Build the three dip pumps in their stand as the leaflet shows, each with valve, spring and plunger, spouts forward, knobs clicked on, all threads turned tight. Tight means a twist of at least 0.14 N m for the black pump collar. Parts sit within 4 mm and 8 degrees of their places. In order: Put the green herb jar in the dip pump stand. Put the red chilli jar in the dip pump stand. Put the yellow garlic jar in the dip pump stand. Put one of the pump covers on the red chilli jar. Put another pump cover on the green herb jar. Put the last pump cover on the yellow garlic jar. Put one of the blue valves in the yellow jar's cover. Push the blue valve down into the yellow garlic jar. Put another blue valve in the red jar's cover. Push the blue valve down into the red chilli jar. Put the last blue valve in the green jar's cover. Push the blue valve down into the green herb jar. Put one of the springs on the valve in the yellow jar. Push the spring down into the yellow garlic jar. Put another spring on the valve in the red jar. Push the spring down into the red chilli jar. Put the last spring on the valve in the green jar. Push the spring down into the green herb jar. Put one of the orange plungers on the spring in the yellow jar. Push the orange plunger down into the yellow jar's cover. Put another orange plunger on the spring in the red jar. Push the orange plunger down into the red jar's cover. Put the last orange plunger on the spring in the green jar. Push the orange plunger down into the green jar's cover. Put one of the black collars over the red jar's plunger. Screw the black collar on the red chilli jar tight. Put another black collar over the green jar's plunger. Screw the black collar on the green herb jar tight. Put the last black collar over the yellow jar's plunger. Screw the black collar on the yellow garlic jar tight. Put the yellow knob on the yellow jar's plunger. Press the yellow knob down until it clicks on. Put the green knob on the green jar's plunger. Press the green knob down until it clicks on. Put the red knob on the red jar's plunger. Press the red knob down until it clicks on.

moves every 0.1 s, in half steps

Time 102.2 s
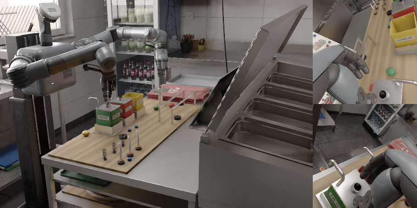C518 R440613636494600500505501600036t517520623i526573625m506573625r487540566e360580601 L503613740500600500485500599042t517482623i526424624m506424625r487460567e433564819

R499468434499534498500 L501572509
R499476429499536498500 L501558506
R499480429499538498500e459478493 L499540503
R499484429499538498500 L498520501
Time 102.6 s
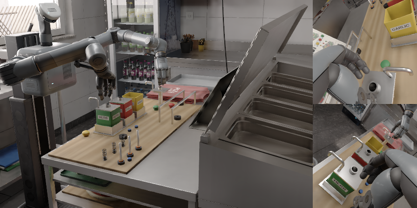C518 R440608620496600500533501595036t517520623i526573625m506573625r487540566e352576599 L503624741500600500485500599042t517482623i526424624m506424625r487460567e434567820

R499484429499536498500
R499486429499536498500
R498488428499538498500
R498490428499538498500
